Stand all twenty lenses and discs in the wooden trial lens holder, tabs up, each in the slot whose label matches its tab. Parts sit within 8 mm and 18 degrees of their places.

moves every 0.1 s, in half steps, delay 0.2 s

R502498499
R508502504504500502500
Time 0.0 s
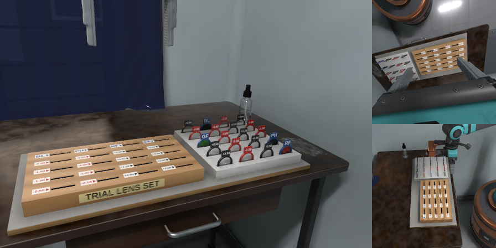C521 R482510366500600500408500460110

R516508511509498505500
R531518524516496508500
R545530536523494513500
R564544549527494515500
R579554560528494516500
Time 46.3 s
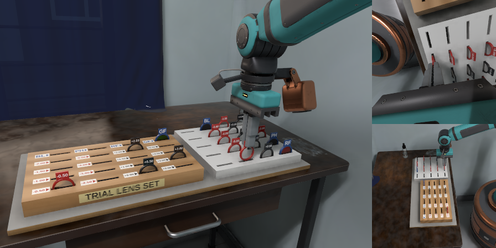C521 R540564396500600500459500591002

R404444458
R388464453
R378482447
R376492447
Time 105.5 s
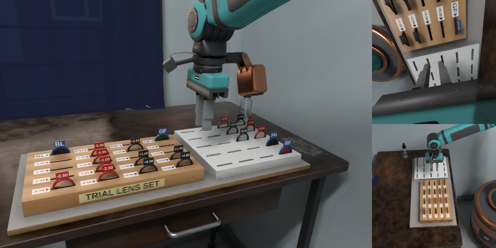C521 R520559409499600499459500591022

R602504570
R589508560
R568512546
R551516534
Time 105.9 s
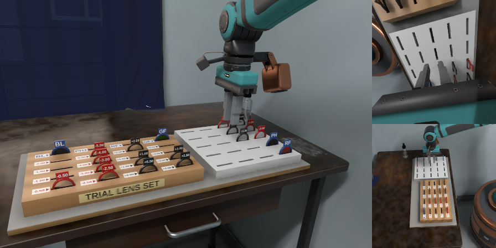C521 R535560419499600499459500591022

R530514520
R517510509
hold
R500502500
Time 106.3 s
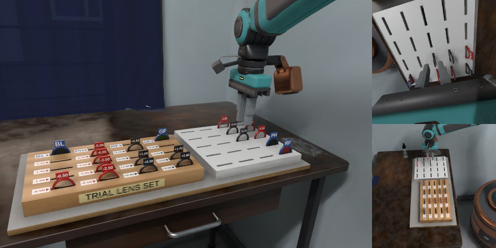C521 R543563425500600500459500591022

hold
hold
hold
R500518497
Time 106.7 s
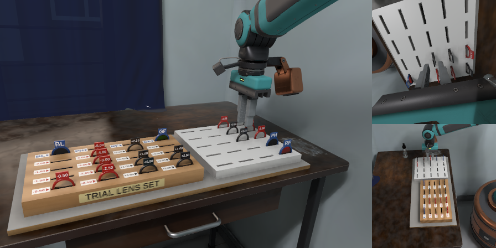C521 R543563425500600500459500591022

R500536497
R500540497
R499528498500500500478
hold
R499500498
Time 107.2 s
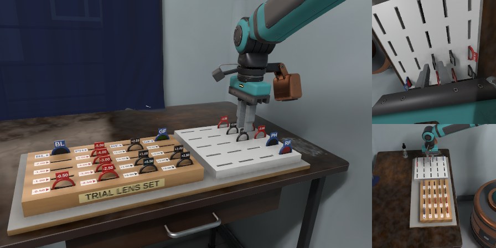C521 R543569425500600500459500591022

hold
hold
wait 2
R502482499
R500466497
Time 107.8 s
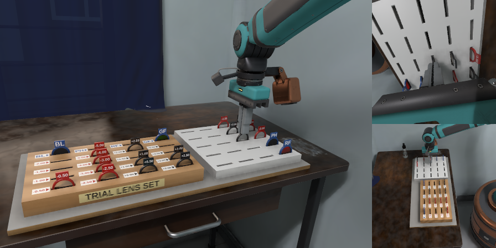C521 R543570425500600500459500591002

R496440495
R485422491
R458416475
R425424459
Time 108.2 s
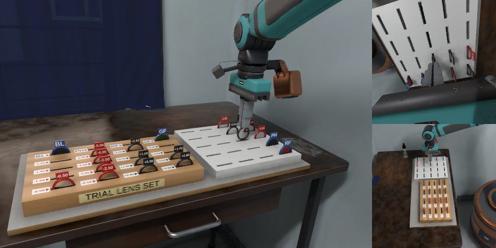C521 R543564425500600500459500591002

R398446443
R381468435
R373486431
R372494430
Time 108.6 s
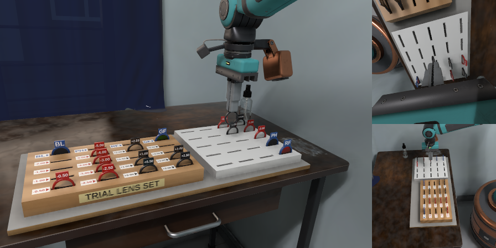C521 R531552419501600500459500591002

R372498430
R372498430
R372500430
R376500432
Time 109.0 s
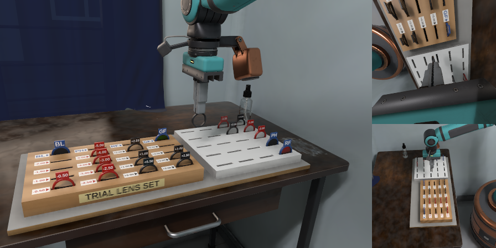C521 R507551406501600500459500591002

R387502436
R402504445
R421506457
R440510468
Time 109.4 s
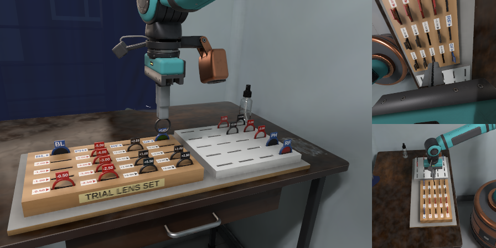C521 R490552397501600500459500591002

R464510480
R481508489
hold
hold
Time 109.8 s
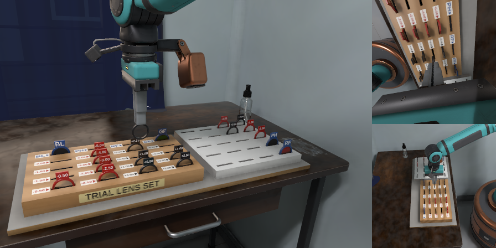C521 R480553391500600500459500591002

hold
hold
R502498499
hold
R503498498
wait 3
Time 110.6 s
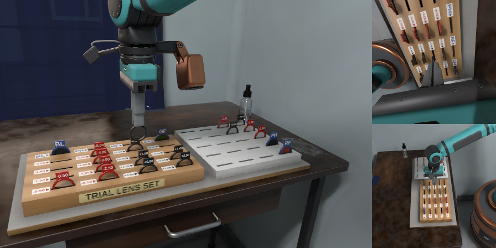C521 R479554391500600500459500591002

R502518499
R502538499
R502552499
R502552499
R502544499
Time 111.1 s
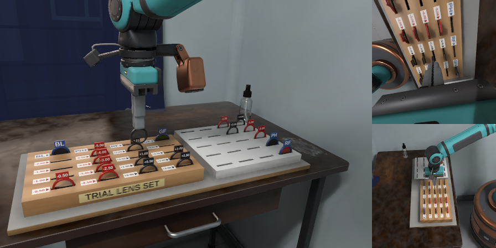C521 R480556391500600500459500591002

R502538499
R502532499
R502526499
R502516499
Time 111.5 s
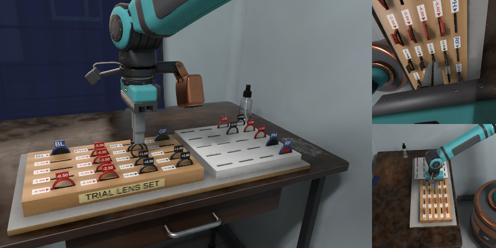C521 R480565391500600500459500591002

hold
hold
R502502499500500500520
hold
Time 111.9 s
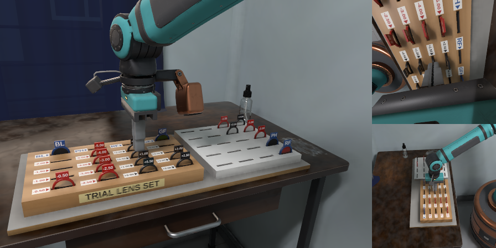C521 R480568391500600500459500591002

hold
hold
R502494499
R502482499
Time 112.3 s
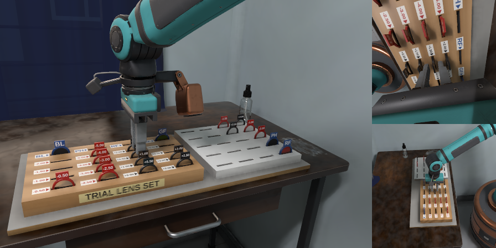C521 R480569391500600500459500591022

R504470502
R519456511
R538450526
R565456548
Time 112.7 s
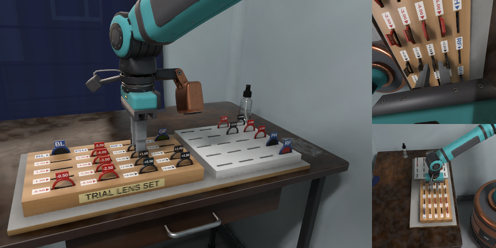C521 R480567391500600500459500591022

R587470567
R604486579
R611492584
R612496583
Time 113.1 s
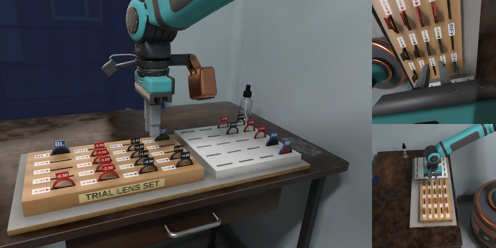C521 R488560398500600500459500591022

R612498583
R612498583
R612500585
R611500584
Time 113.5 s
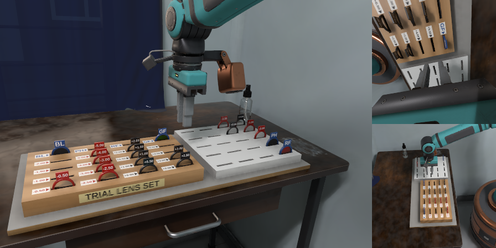C521 R506559412499600499459500591022

R609500582
R599504572
R585508563
R566512550
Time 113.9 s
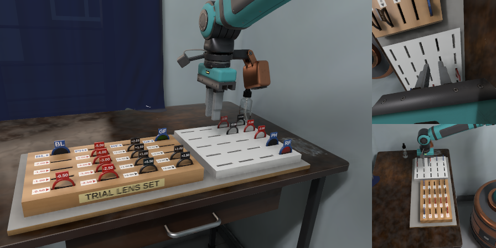C521 R524560426499600499459500591022

R548516536
R530514522
R516510511
hold
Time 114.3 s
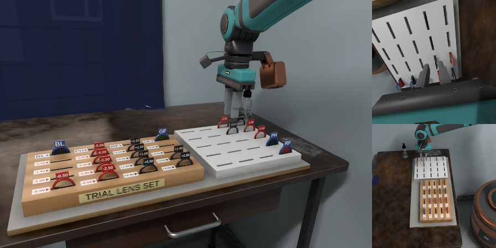C521 R537562435500600500459500591022

R502500499
hold
hold
hold
hold
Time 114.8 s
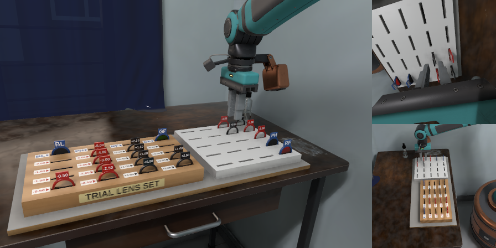C521 R538563437500600500459500591022

hold
R499496498
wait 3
R499518498
R499536498
R499542498
R500530497500500500478
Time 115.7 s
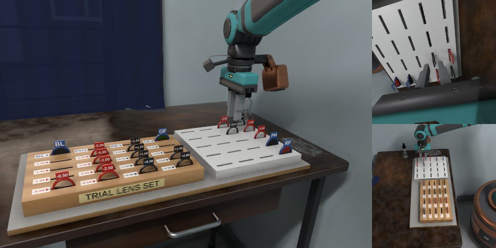C521 R538565437500600500459500591022

hold
R500500497
hold
hold
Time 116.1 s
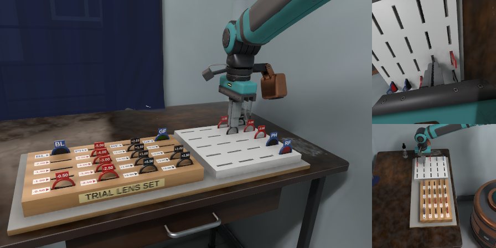C521 R538569437500600500459500591002

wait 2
R500486497
R500470497
R498444497
R491426492
R467418477
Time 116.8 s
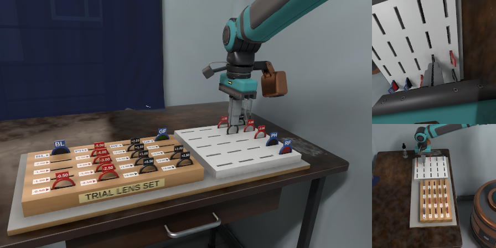C521 R538567437500600500459500591002

R441422460
R417440442
R403462433
R395480427
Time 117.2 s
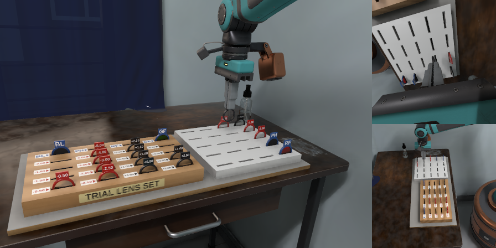C521 R532554433500600500459500591002

R392492426
R391498425
R394500428
R403500433
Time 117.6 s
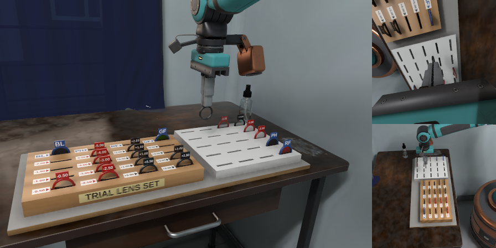C521 R513551420501600500459500591002

R415504442
R433506453
R450510465
R470508478
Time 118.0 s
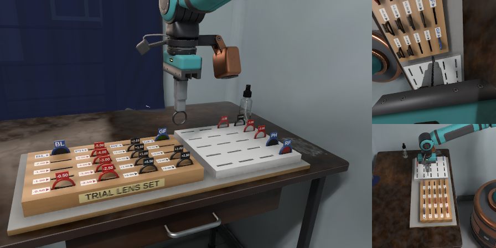C521 R499551411501600500459500591002

R486508488
hold
hold
hold
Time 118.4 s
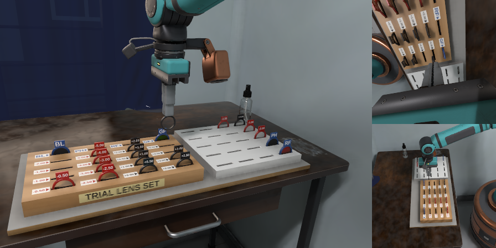C521 R494553407500600500459500591002

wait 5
R502518499
R502538499
R502552499
R500552500
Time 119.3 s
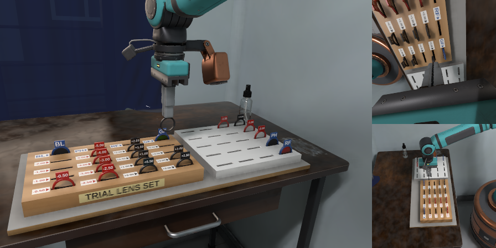C521 R494555407500600500459500591002

R502546499
R502538499
R500532497
R502528499
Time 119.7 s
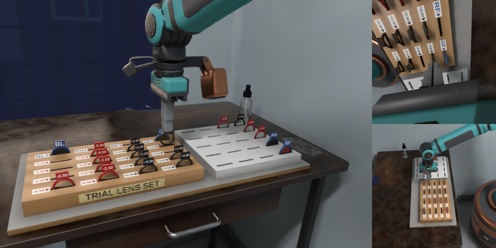C521 R494564407500600500459500591002

R502516499
R502506499
hold
hold
